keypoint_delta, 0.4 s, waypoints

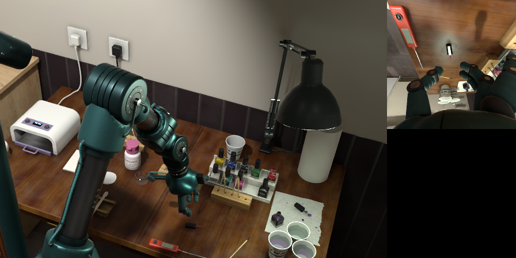R 64 1195 1112, 27 96 2, 21 -8 97, 35, tips 0 -28 144, 35 102 129, 12 26 147, -12 25 147, -35 102 129. Camera 1299, 4 63 78, 100 -6 0

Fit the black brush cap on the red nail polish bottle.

R503540500498501505490503497t500500500i500500500m500500500r500500500l500500500
